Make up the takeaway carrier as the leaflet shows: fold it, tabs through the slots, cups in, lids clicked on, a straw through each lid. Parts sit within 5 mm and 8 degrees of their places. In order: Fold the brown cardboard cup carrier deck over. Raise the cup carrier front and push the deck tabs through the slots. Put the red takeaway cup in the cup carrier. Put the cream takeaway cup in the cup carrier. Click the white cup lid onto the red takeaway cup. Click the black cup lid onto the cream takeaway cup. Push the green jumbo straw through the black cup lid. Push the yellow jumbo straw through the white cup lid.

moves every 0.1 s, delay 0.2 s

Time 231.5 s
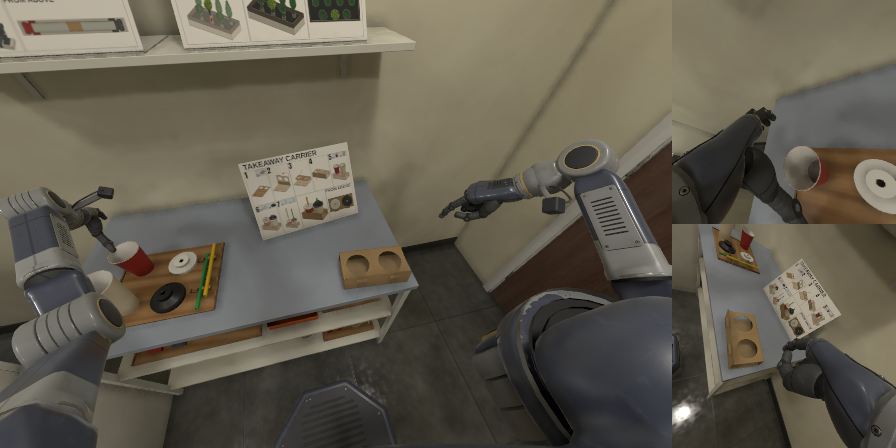C548 R588612348500600500416500554000t533578595i529610622m506540564r490537559l478537555e618589266 L333634356500600500568500427096t514536606i521371607m504371609r488373608l471379589e399597277

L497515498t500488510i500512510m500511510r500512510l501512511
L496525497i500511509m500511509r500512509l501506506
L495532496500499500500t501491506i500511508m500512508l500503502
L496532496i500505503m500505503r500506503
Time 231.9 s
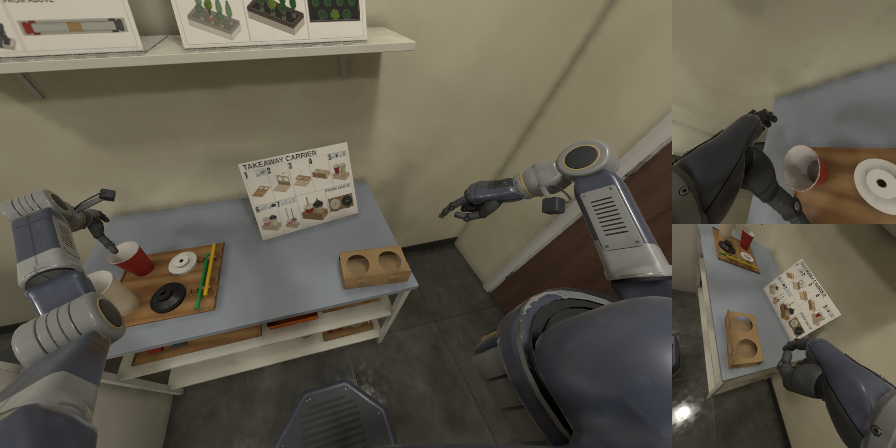C548 R588612348500600500416500554000t533578595i529610622m506540564r490537559l478537555e618589266 L332639356500600500568500427096t515528614i521380615m504379616r488380614l472390598e399597277

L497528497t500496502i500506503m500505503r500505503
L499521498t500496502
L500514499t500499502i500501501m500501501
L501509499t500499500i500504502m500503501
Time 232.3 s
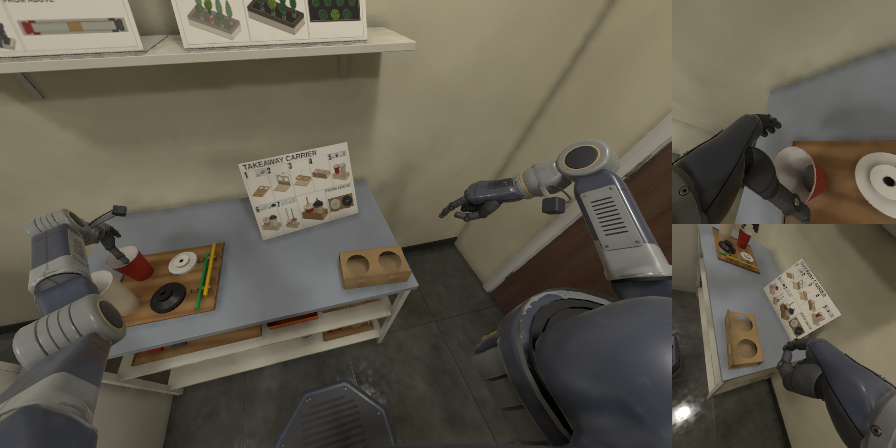C548 R588612348500600500416500554000t533578595i529610622m506540564r490537559l478537555e618589266 L331652355501600500569499428096t515520619i521388620m504387622r488388618l473394601e399597277

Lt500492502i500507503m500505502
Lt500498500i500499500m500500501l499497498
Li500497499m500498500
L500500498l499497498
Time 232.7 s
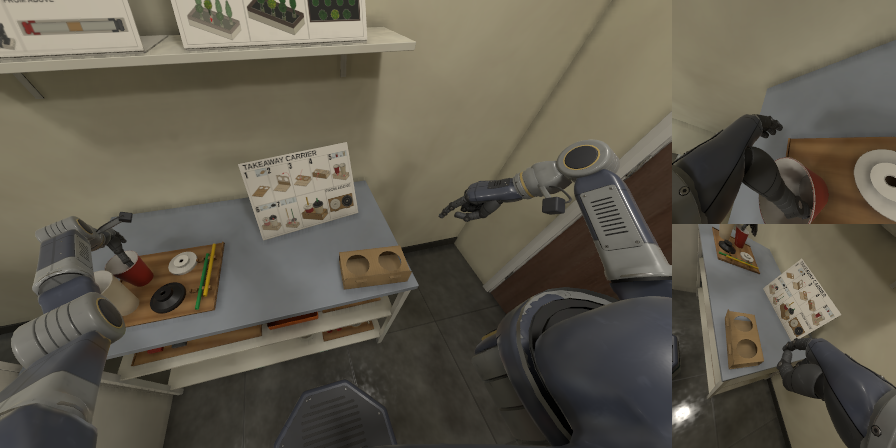C548 R588612348500600500416500554000t533578595i529610622m506540564r490537559l478537555e618589266 L331655355500600500569500428096t515515621i521394623m504392624r488389619l473394601e399597277

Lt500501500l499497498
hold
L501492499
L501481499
